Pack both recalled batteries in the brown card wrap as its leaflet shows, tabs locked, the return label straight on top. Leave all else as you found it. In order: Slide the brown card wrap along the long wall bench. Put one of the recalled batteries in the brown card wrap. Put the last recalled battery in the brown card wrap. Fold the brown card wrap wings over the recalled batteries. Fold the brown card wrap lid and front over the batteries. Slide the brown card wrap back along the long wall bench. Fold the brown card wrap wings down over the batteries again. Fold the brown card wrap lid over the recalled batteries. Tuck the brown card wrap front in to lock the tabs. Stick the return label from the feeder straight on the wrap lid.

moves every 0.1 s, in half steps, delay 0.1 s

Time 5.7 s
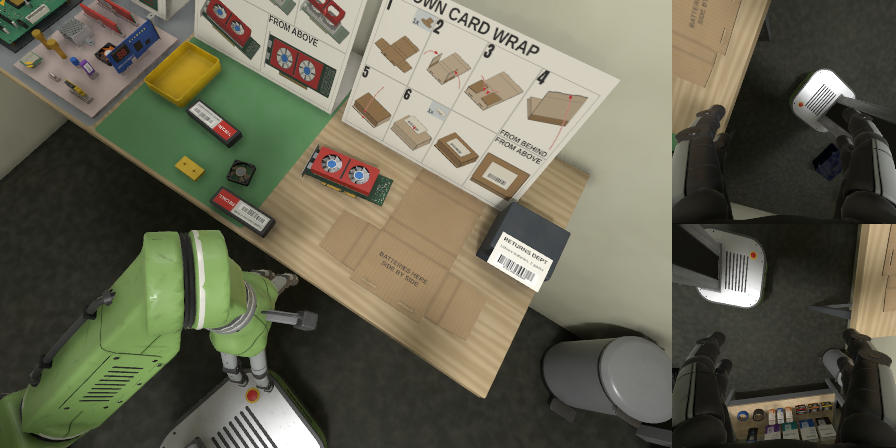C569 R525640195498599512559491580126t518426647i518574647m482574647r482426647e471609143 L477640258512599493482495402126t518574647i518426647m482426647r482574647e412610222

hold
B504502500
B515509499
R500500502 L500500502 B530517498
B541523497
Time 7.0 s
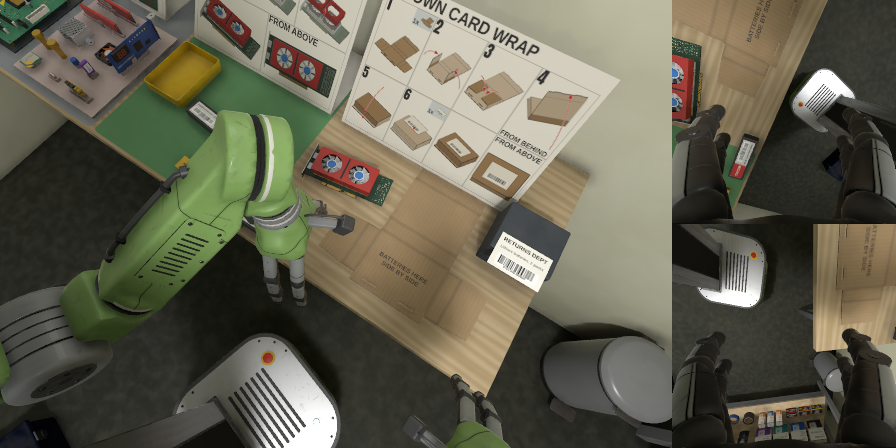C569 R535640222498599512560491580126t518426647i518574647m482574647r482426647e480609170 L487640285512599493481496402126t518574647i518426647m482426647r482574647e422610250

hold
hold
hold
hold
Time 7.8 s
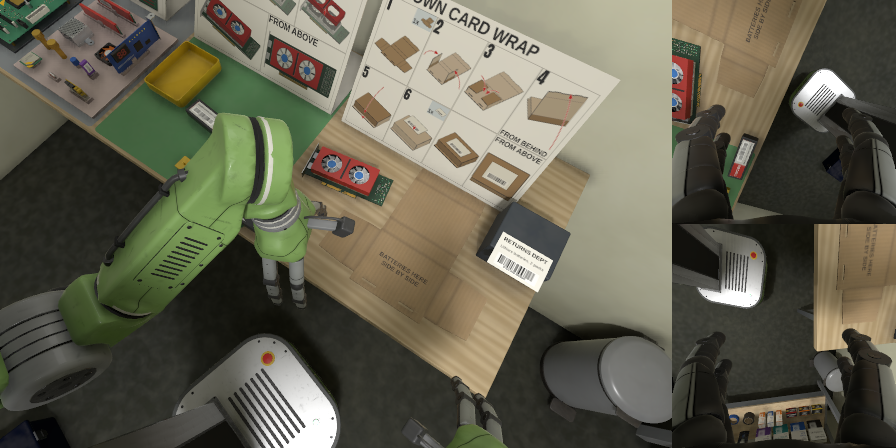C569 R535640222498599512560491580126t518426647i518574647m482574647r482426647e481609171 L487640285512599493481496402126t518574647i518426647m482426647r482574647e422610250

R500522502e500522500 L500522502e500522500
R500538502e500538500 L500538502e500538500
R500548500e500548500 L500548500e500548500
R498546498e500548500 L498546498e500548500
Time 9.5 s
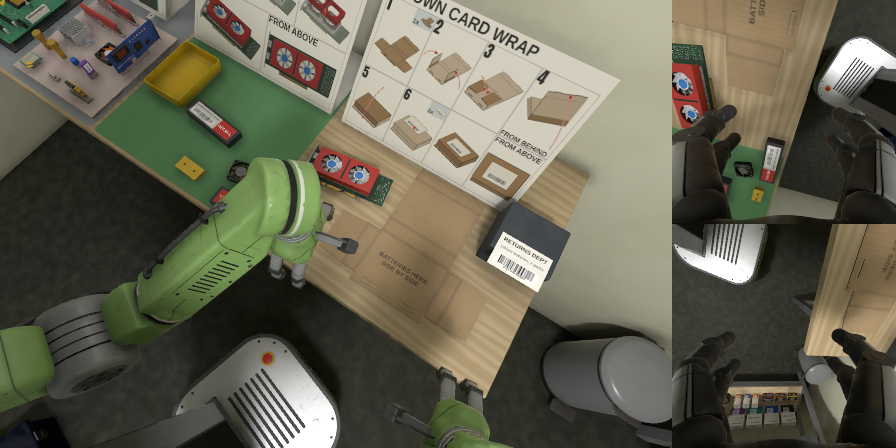C569 R539653227514599507538488592105t518440647i518560647m482560647r482440647e483624171 L488655296503599515458514410104t518560647i518440647m482440647r482560647e425623252

R529492547483450453500t500505500i500488500m500488500r500512500 L512498579554554535500t500495500i500511500m500511500r500489500
R527492548483450453500t500507500i500489500m500489500r500511500 L512496579552554539500t500493500i500511500m500511500r500489500
R527492548483450453500t500508500i500489500m500489500r500512500 L512494581550554541500t500492500i500510500m500510500r500490500
R525492548481450452500t500509500i500490500m500490500r500505500 L508492582551552545500t500491500i500504500m500504500r500496500e498514498
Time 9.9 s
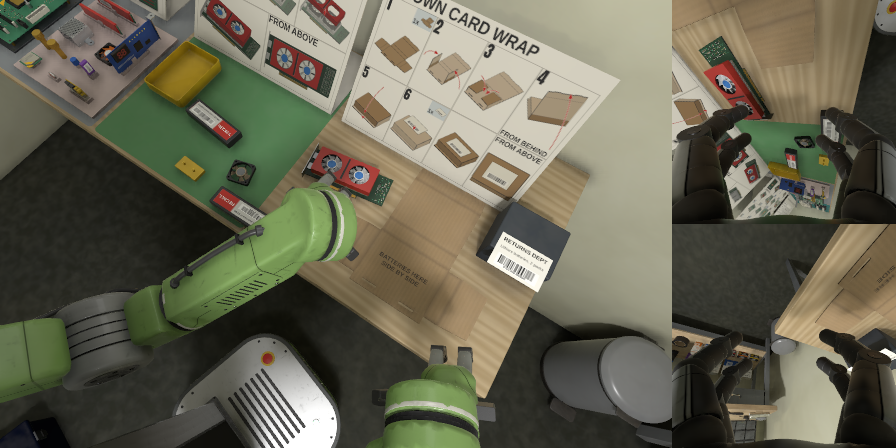C569 R546651237543590505500494600083t518447647i518546647m482546647r482454647e486628172 L490655313492586550423527442083t518553647i518454647m482454647r482546647e428626253

R523492550479450452500t500509500i500495500m500495500r500505500e499514488 L504490582549552548500t500491500i500504500m500504500r500496500e492512497
R521492550479450452500t500509500i500496500m500496500r500504500 L502490582545552550500t500496500i500501500m500501500r500499500e487512495
R519492548479452450500t500508500 L500490582545548552500t500494500i500516498m500516498r500484498
R519492546479454450500t500507499i500485497m500485497r500515497 L498488585546546556500t500499500i500501500m500501500r500499500
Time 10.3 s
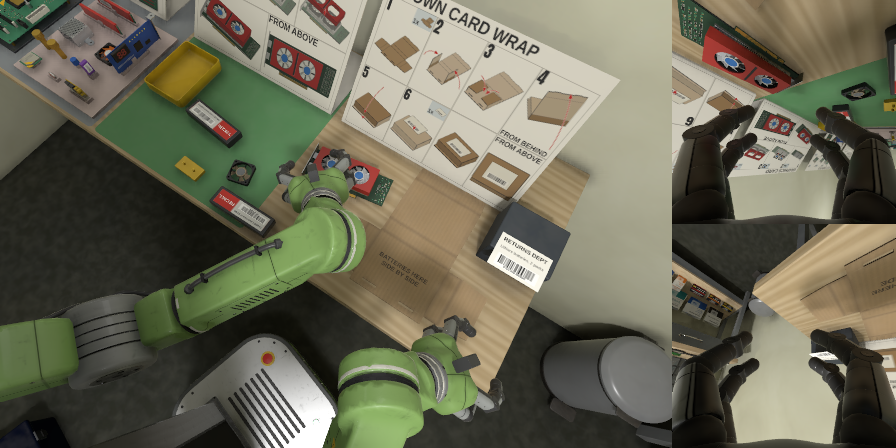C569 R552649248568572513466515593063t518459647i518538647m482538647r482462647e486631171 L492652332491561578402508482067t518543647i518460647m482460647r482540647e428628253

R517490549477454450500t500501500i500499500m500499500r500501500 L502488580544546558500t500493499i500507499m500507499r500493499
R513492551477454448500t500501500 L503490574544546558500t500499499i500494500m500494500r500506500
R511492549477456448500 L499488570542544556500
R511490547477456448500i500503500m500503500 L495484569541540554500t500502500
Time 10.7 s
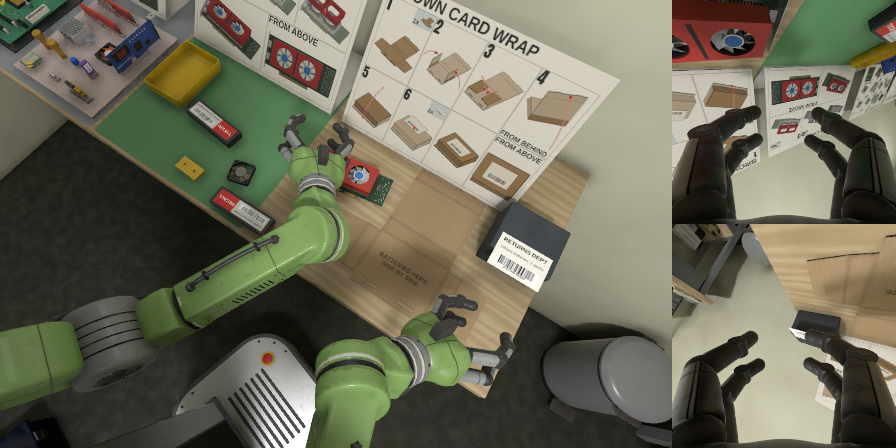C569 R556647259583548529449544573053t518464647i518533646m482533646r482467646e486635168 L492649349500533595406468511055t518537646i518466646m482466646r482534646e426632252

R509490547475456446500e494504482 L492484563541538554500
R503494548475458446500 L493490555539538554500
R503492550475458446500 L493490551537536553500
R503490550475460446500 L491488549537534553500
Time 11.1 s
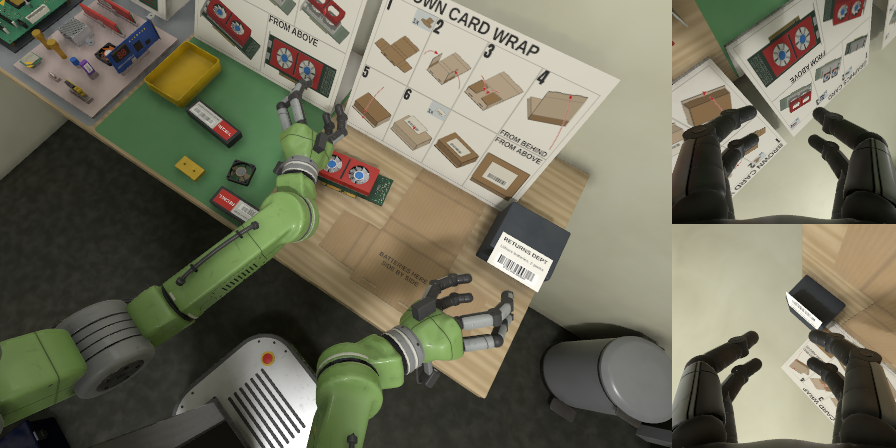C569 R558644271585523548453574547055t518464646i518536647m482536647r482464647e485636166 L492646363518509598431430519062t518539646i518462646m482462646r482538646e423634251

R501494548475460446500 L488492543537532551500
R496498545475460448500 L488498537535532549500
R496498537478466456500 L487498529530526539500
R497494528483474466500 L486496523523520532500
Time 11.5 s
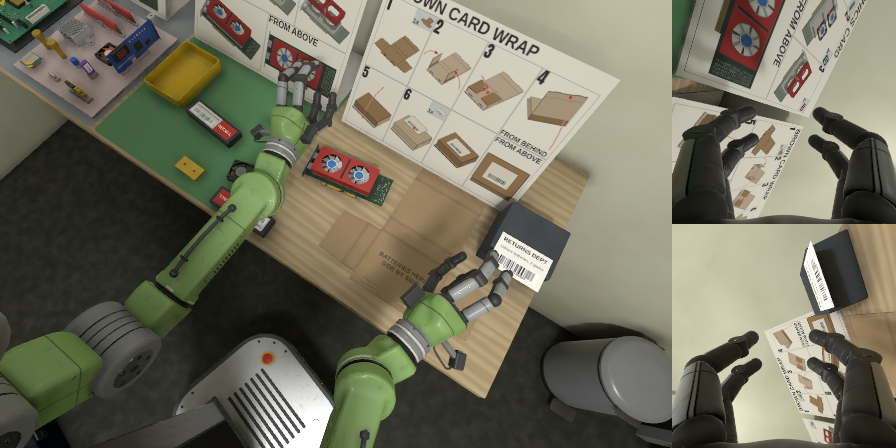C569 R557642282573503569476595521056t518464646i518536647m482536647r482464647e484639167 L491644372540495591465407511062t518539646i518461646m482461646r482539646e423639251

R498490524487478469500 L488494519519518526500
R497490526487476467500 L486496519521520528500
R493498533480470458500 L478500518528524536500
R491500535475466452500 L470504517532530543500
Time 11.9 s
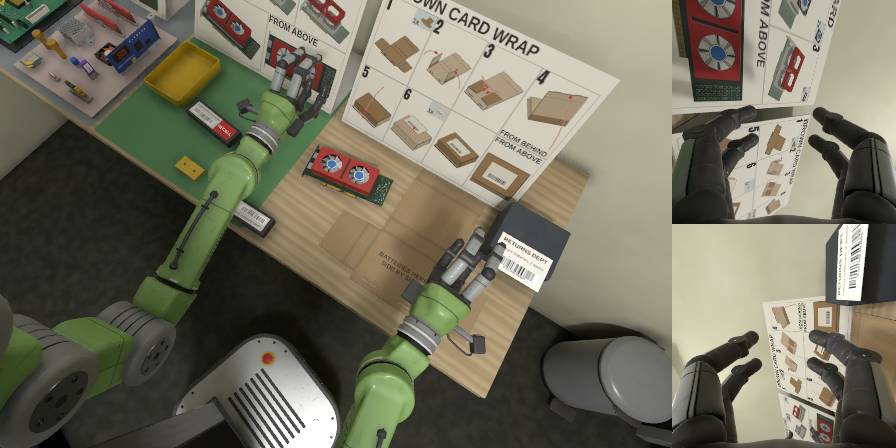C569 R556640289559495581498600507056t518464646i518536647m482536647r482464647e485640169 L489643377554492584488401499062t518539646i518461646m482461646r482539646e425649254

R491496533475464450500 L470506517537534547500
R491496527475464452500 L467506513539534546500
R494504519473462452500 L461510510539536546500
R493508513471462453500 L456514506541538546500
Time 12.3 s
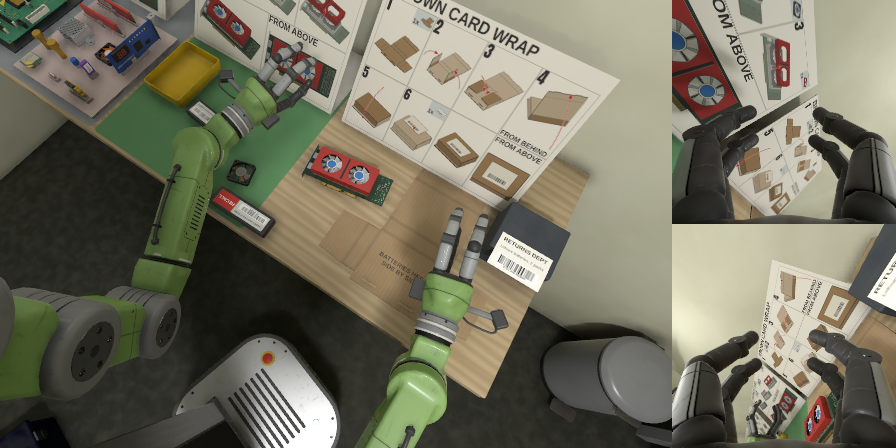C569 R553640297535494593532594494056t518464646i518536647m482536647r482464647e487641175 L484644380574493567516405473062t518539646i518461646m482461646r482539646e425650262

R489508509469460453500 L456516506543542548500
R484506506469460451500 L454520504543544550500
R486512499469458451500 L446520503543546550500
R485516495467458453500 L442520500543550550500
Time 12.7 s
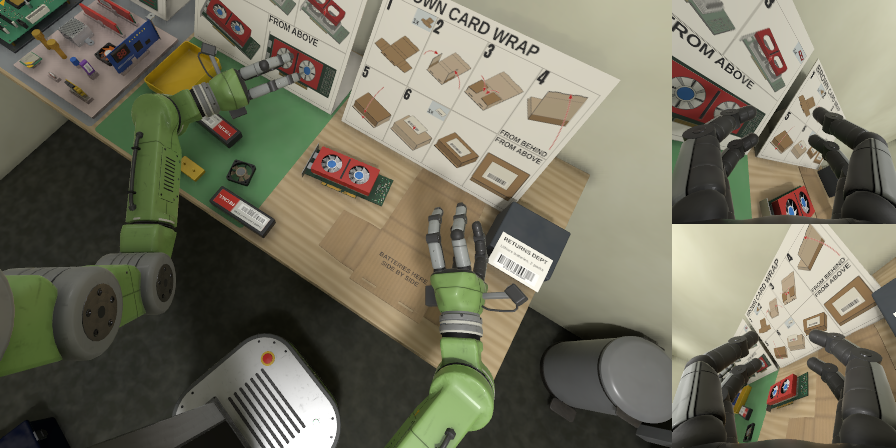C569 R550642300508507599565575490056t518464646i518536647m482536647r482464647e492639181 L475647381590505543533428439062t518539646i518461646m482461646r482539646e422646277

R485512495467456453500 L444518499545552552500
R485510495467456453500 L446516499543554550500
R487514491467456453500 L441512496541556548500
R489516489467454455500 L437510492539560548500
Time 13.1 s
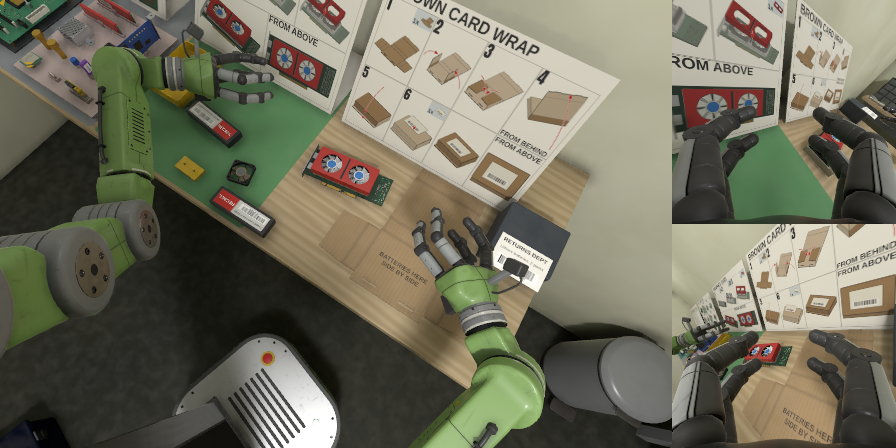C569 R546647299484530594589546500056t518464646i518536647m482536647r482464647e500637188 L463652381595528515525464410062t518539646i518461646m482461646r482539646e416638295

R489518489468454457500 L437508492537562547500
R493518489470458461500 L445506491530556541500
R495516490477468472500 L459504492521544532500
R497510490482476480500 L471502491514532523500
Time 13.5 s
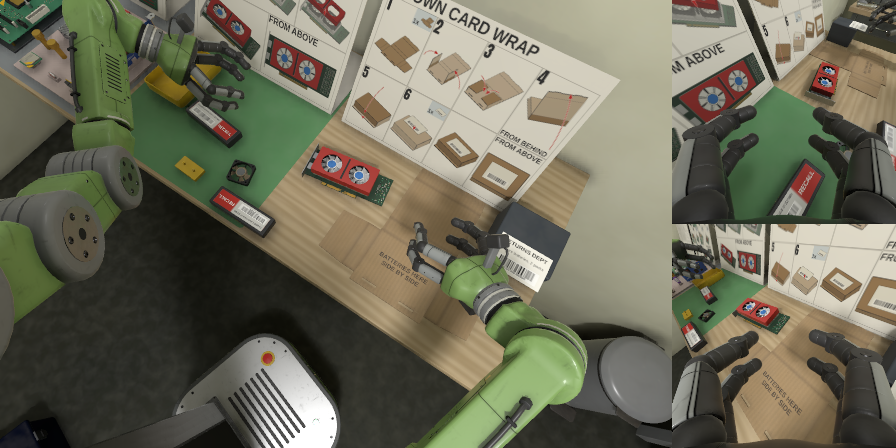C569 R544652297471557577596519522056t518464646i518536647m482536647r482464647e508632195 L450655379582556489492494401062t518539646i518461646m482461646r482539646e412625309

R497510490484480483500 L477498490510528519500
R499510490487482485500 L475498492510526517500
R499512490484480483500 L471498493512532519500
R499518486478472476500 L459496490514542525500
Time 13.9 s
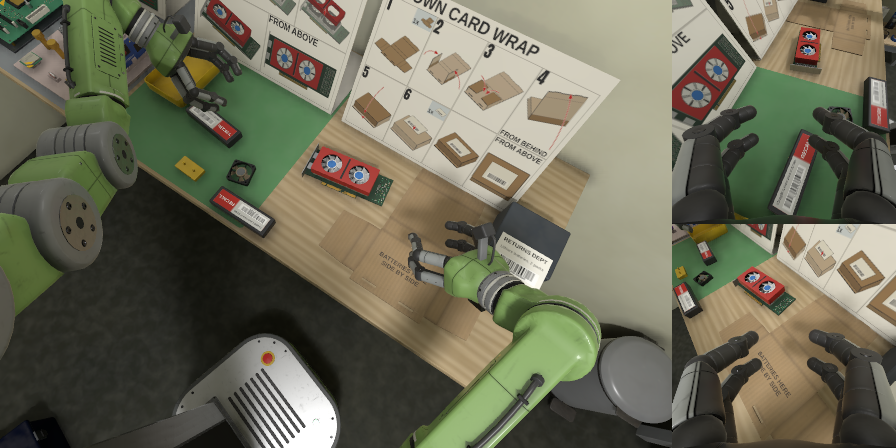C569 R544655295468569565593509535056t518464646i518536647m482536647r482464647e511629200 L443656377570568479471500404062t518539646i518461646m482461646r482539646e412620315

R498520484473466472500 L452494485515550527500
R502516482476468476500 L452490487512548525500
R505510485482476482500 L463488492508538519500
R503504490489486489500 L479490494505520512500
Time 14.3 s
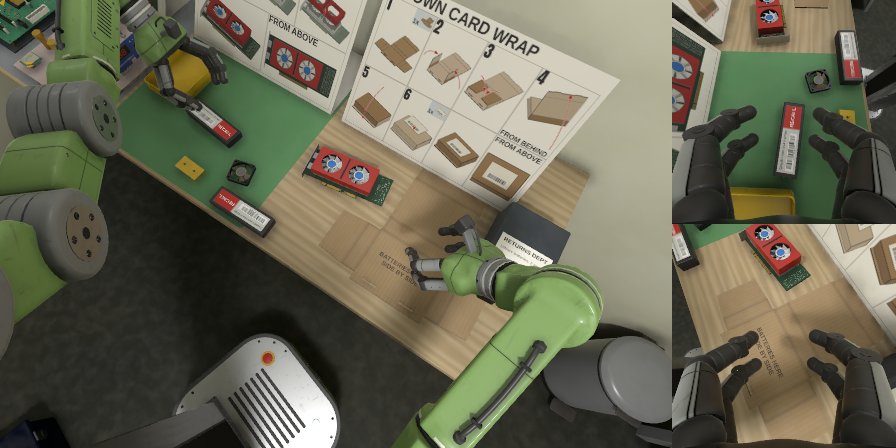C569 R544659292469583546584501554056t518464646i518536647m482536647r482464647e514625206 L434656375549581467442502419062t518539646i518461646m482461646r482539646e414603319

hold
R498498496500500500500
hold
hold
